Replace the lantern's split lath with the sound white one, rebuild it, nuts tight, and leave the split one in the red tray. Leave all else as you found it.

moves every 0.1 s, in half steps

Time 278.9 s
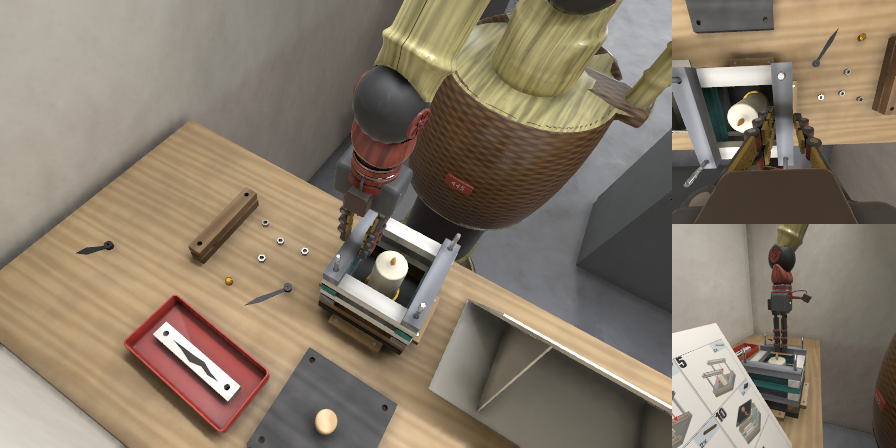C556 R517634340500600500414500552033e558478381

hold
hold
hold
hold
R500480502
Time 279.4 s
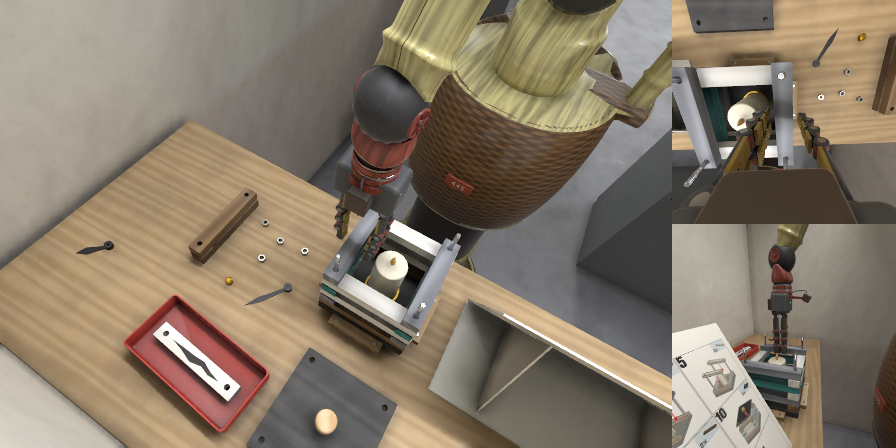C556 R517634340500600500414500552044e558478381

R500464502
R498456502
R495460505
R474468513
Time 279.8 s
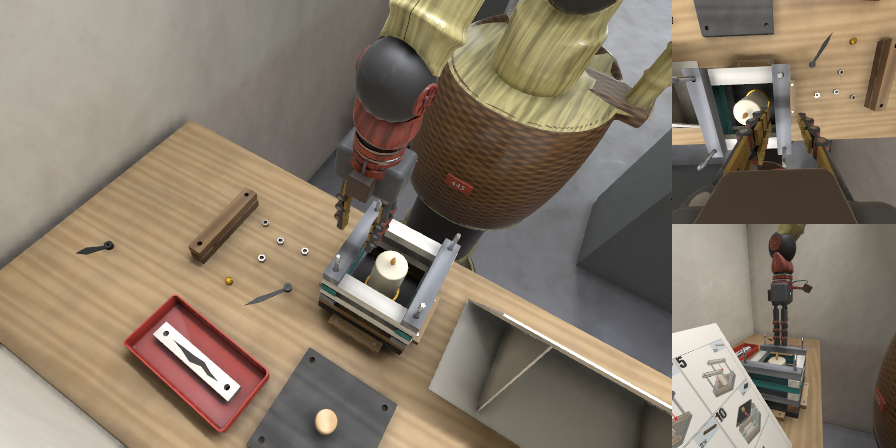C556 R516626340500600500414500552044e562474384

R449478521
R418488532
R396494542
R382500548
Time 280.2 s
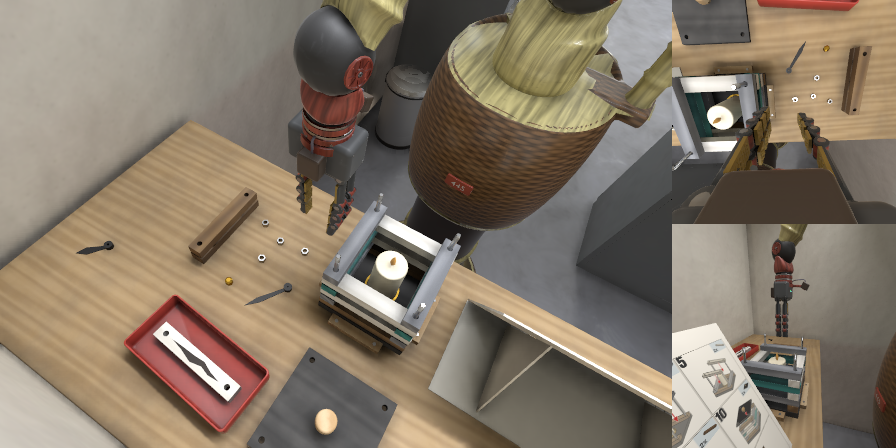C556 R498624346501600500414501552044e555475387

R380504549
R380510549
R382520548
R386532546
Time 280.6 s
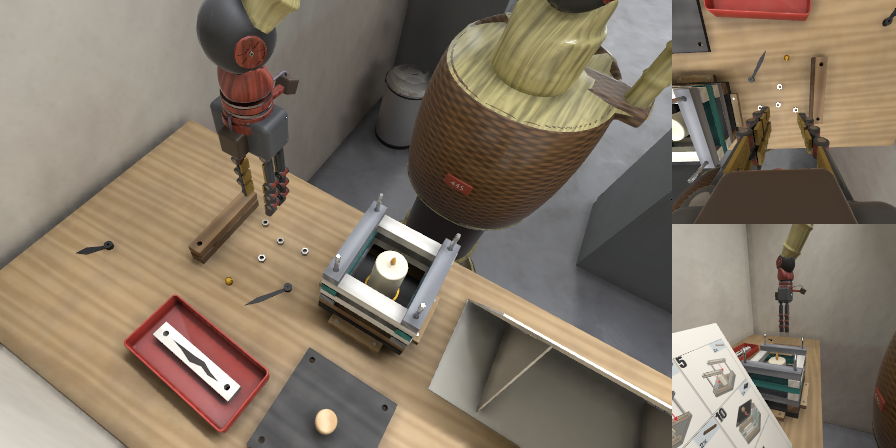C556 R473627356501600500414501552044e540482390

R394546542
R413566535
R436580527
R466576516
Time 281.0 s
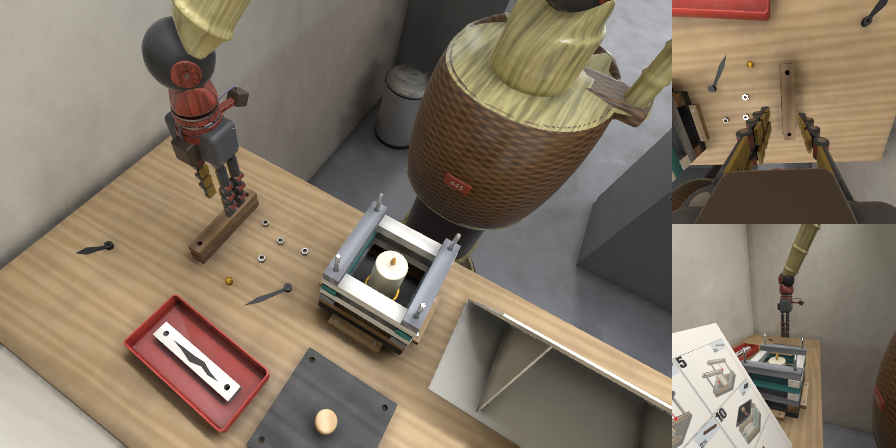C556 R456642362501600500414501552044e524496391

R489560506
R502540500
R504524499
R504510499
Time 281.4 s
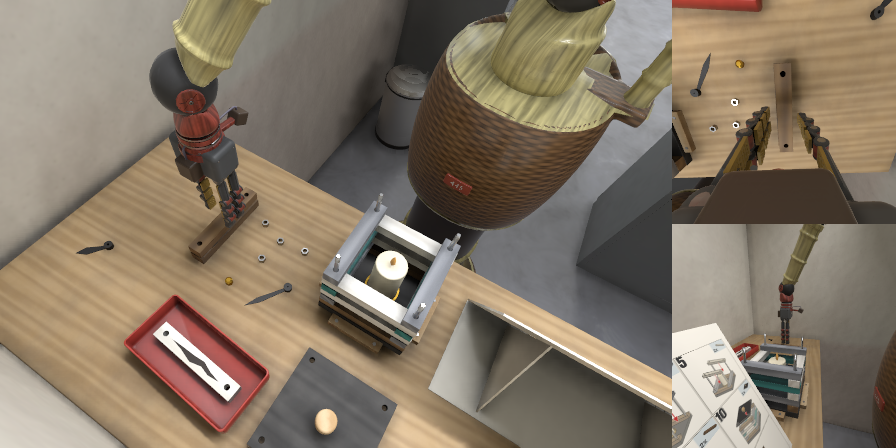C556 R455650363500600500414500552044e520503390

R502502500
hold
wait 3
R504496499
R506496499
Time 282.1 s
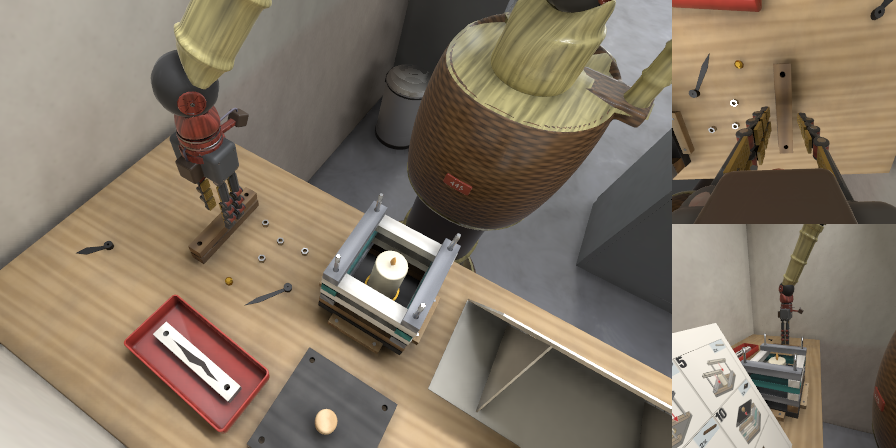C556 R455651362500600500414500552044e520503389

hold
hold
hold
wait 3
R500508502
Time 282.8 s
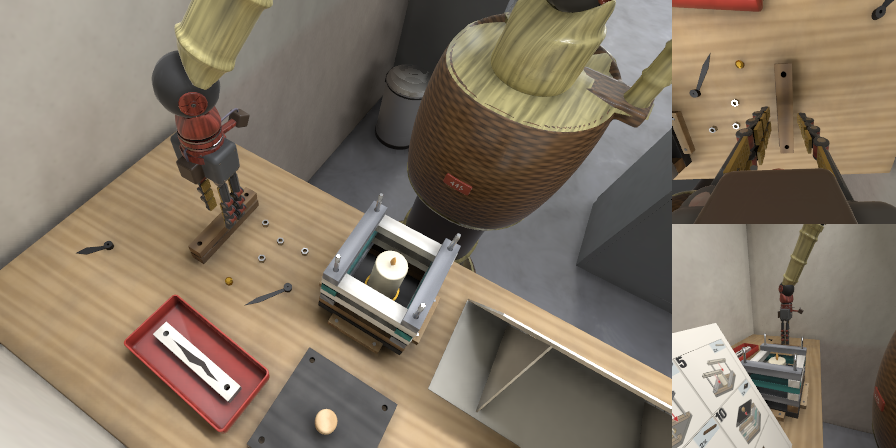C556 R455651362500600500414500552044e520503389

R499520504
R501528504
R502526502498498500460
R502520500498498500460
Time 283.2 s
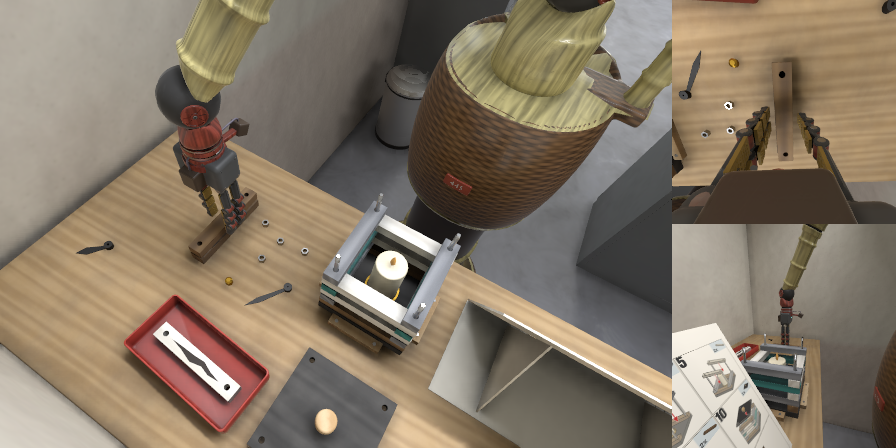C556 R455657363500600500414500551044e518507389

R502514502500500500460
R504506501
hold
R502496500500500502460
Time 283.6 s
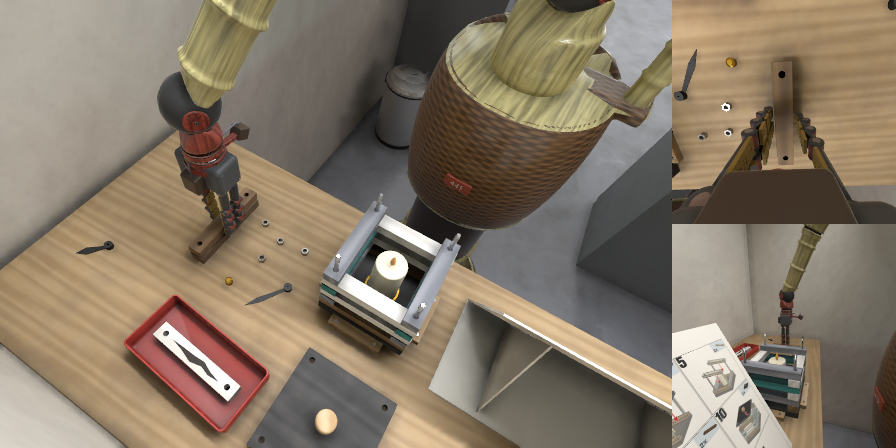C556 R455659363500600500414500551031e517509389

R502496500500500500465
hold
hold
R502480502
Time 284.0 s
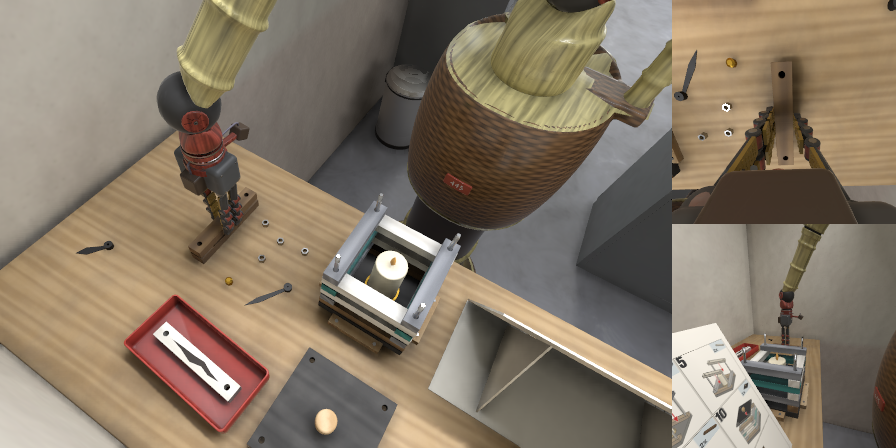C556 R455658363501600500414501551027e517509388

R504460501500498502500
R506434499500492502500
R511418496500484500500
R516400489500470500500
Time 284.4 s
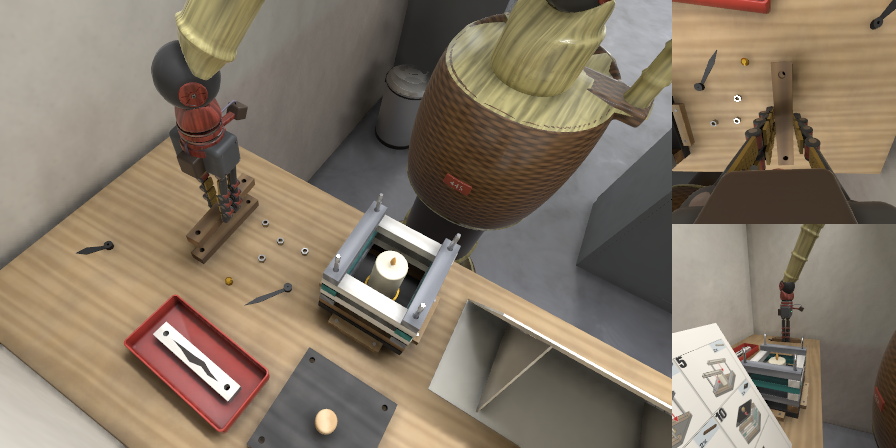C556 R456645362499600500410500544027e522500390

R527390481500454498500
R543388468500444498500
R560392457500440498500
R574406449502440498500
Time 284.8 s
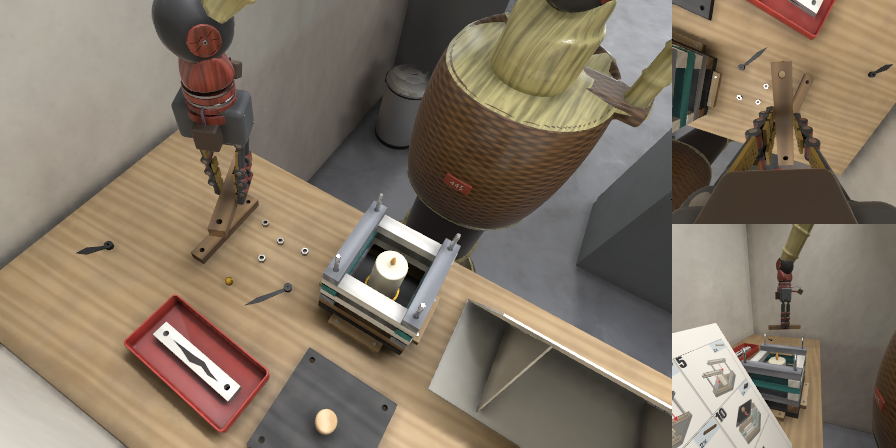C556 R465623355499600499400499506027e534486391

R585420441502440498500
R594438435500438498500
R600452432500438498500
R604464430500438498500
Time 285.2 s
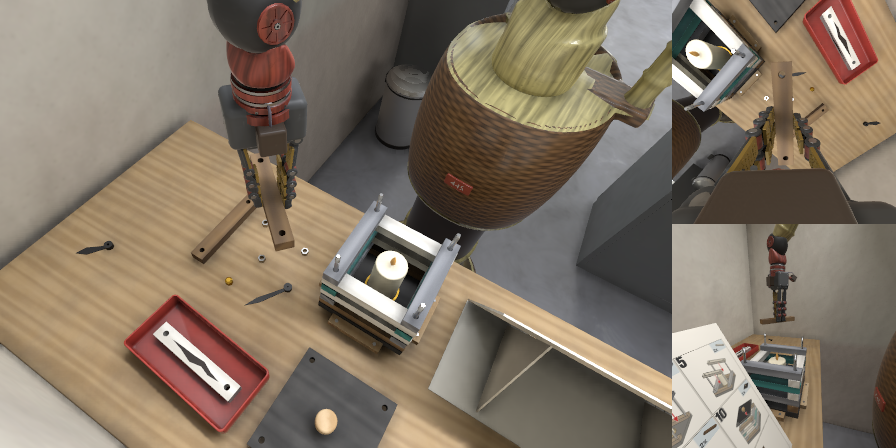C556 R485612342499600500407499464027e549475389

R605474427500438498500
R607484427500438498500
R607490427500440498500
R602494430500444498500
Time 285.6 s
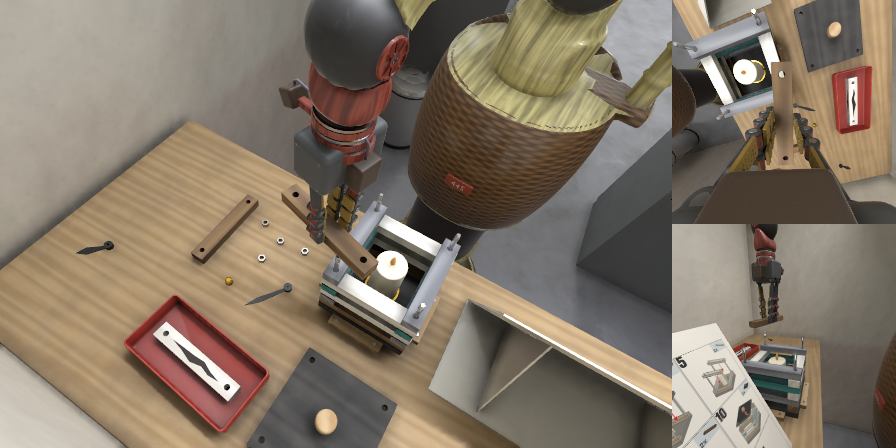C556 R506609327499600501431500428027e561471384

R596498435500452498500
R582504444498466498500
R565508454497480496500
R540516473497490496500
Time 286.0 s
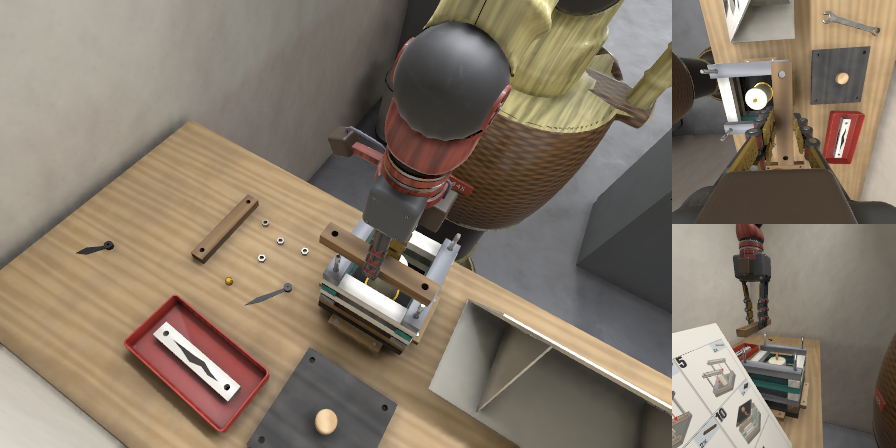C556 R522611317500600500448500415027e568471380

R518522489
R506524499
R502518502
R500510502
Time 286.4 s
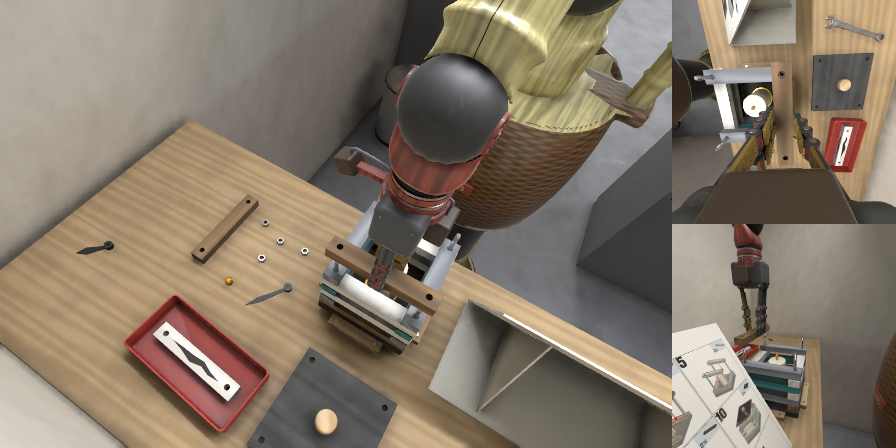C556 R523615316500600500448500414027e568473377

R500504502
hold
R501498504
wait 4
R499496504
R497498505
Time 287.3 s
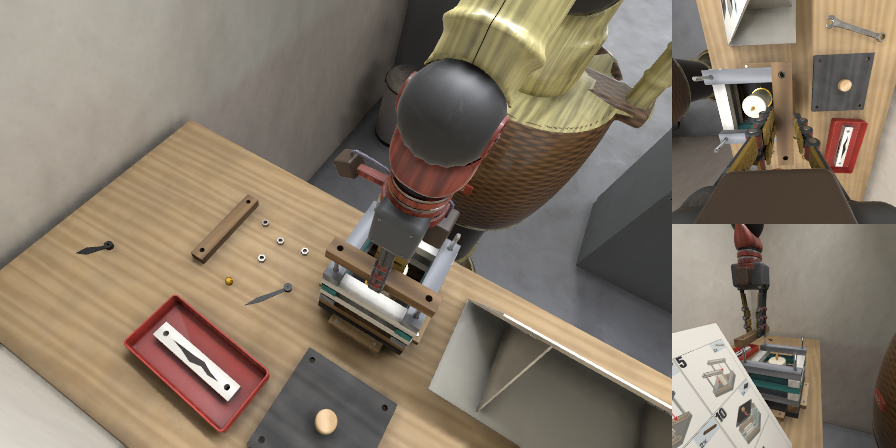C556 R524616316500600500448500414027e567473377

R497498505
hold
R499496504
hold
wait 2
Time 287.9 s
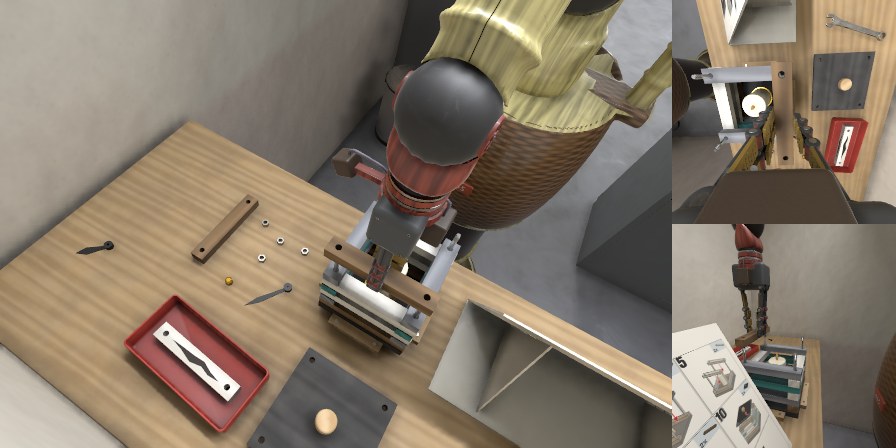C556 R523616316500600500448500414027e567473377

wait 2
R500498502
R502500502
R504504501
R502506502
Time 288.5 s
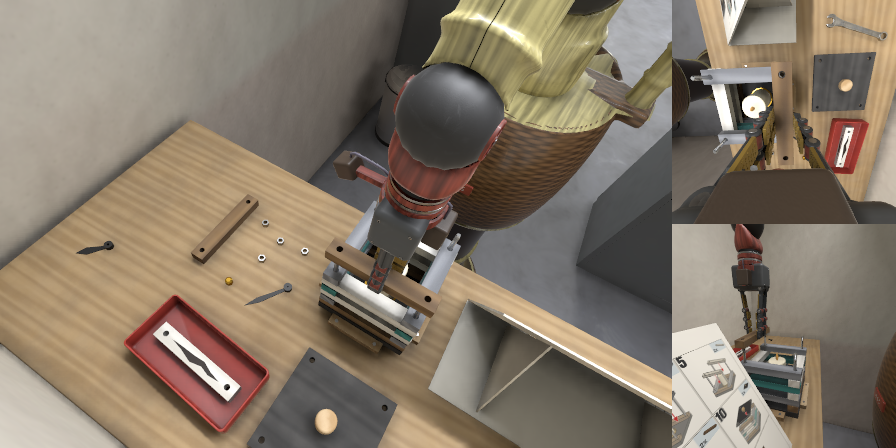C556 R524617316500600500448500414027e567474376

R500506502
R498504502
R498504502
hold
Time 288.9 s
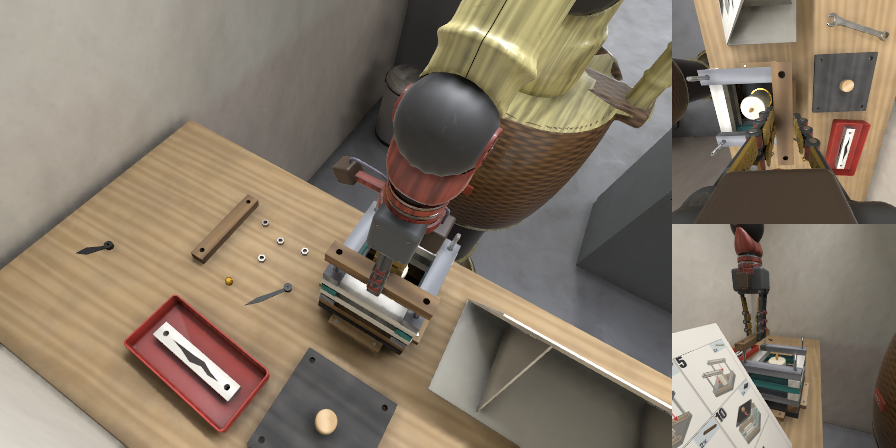C556 R524619316500600500448500414027e566474375

hold
hold
R501512504
R501528504
R501538504
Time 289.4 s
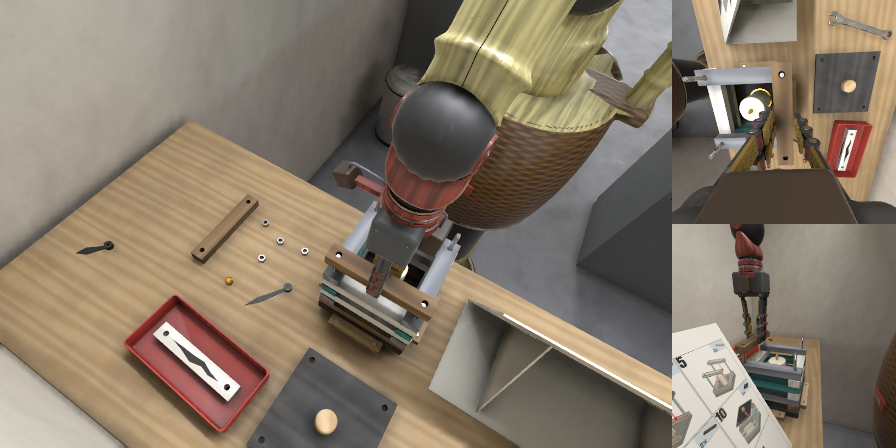C556 R524622316500600500448500414027e565476374

R498534502
R500526502
R501518504
hold
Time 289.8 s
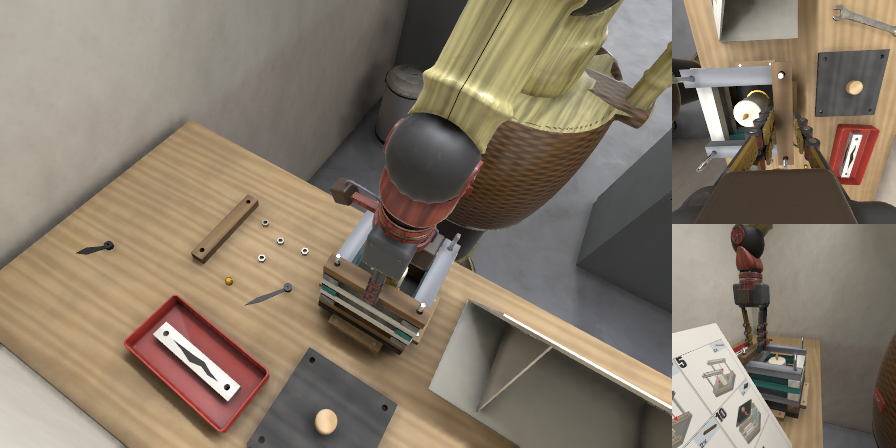C556 R524628315500600500448500414027e563479371

hold
hold
R501498504500500500517
hold
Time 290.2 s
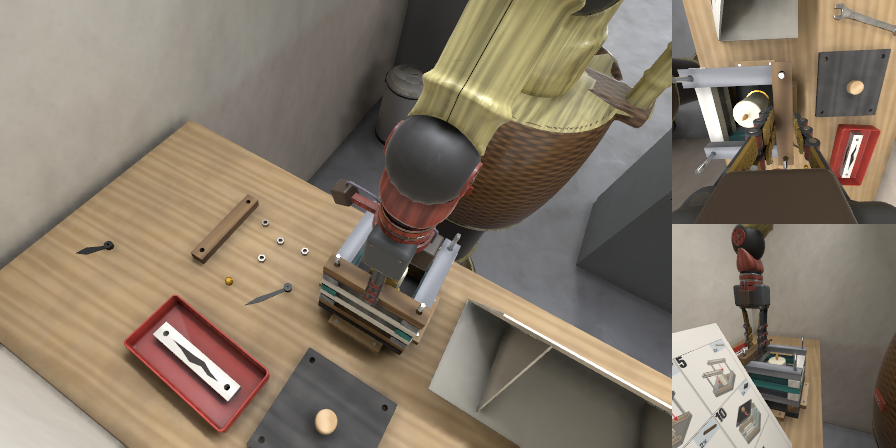C556 R524629316500600500448500414027e563479371

hold
hold
hold
hold
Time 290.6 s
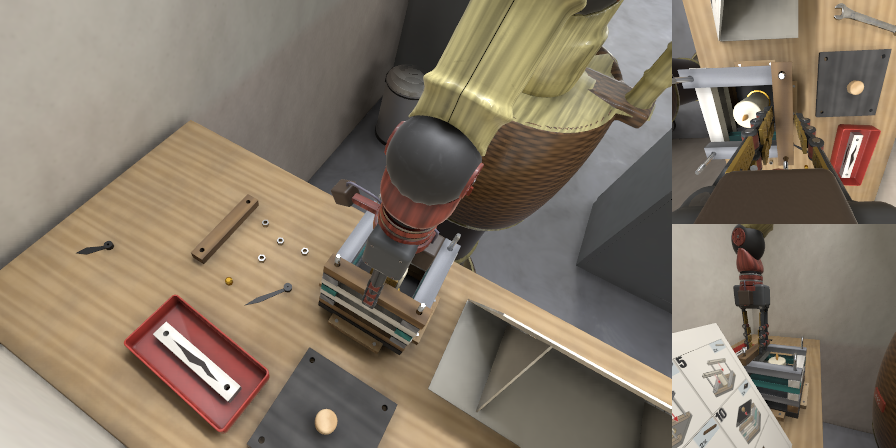C556 R524629316500600500448500414038e563479371

R498496502
hold
hold
hold
R501480504
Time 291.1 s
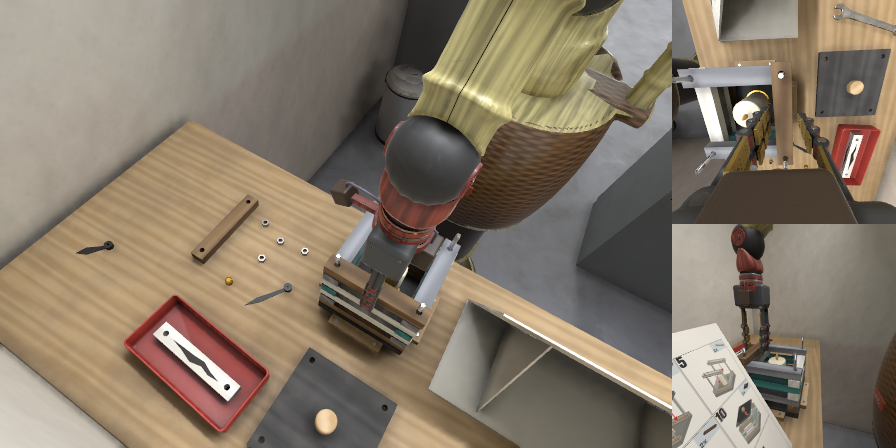C556 R524629316500600500448500414044e563479371

R499462504
R491446508500502500500
R481444517500508500500
R451448535500522500500
